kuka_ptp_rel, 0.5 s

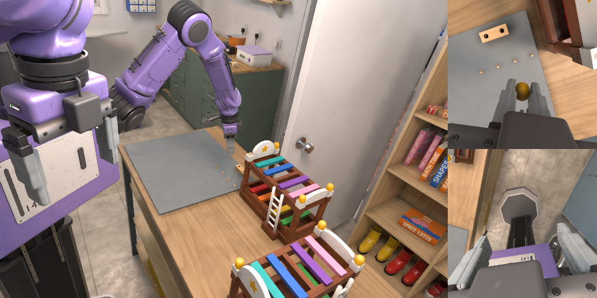R joints 153 31 75 97 97 130 -162, 347 -90 544, 0 0 -100, 0 -100 0, 94. L joints 155 22 -64 118 47 -35 -58, 245 605 182, 13 7 -99, 52 -86 0, 20. Torso joints 806. Base. Camera 644 -273 793, -37 76 -54, 87 49 10

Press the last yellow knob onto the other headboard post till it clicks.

R: PTP_REL {A1 0.09, A2 0.05, A3 0.06, A4 0.08, A5 0.03, A6 0.04, A7 0.05}
L: PTP_REL {A1 -8.04, A2 -14.61, A3 3.57, A4 -3.15, A5 7.03, A6 -11.84, A7 33.92}
L: GRIP(10.5)
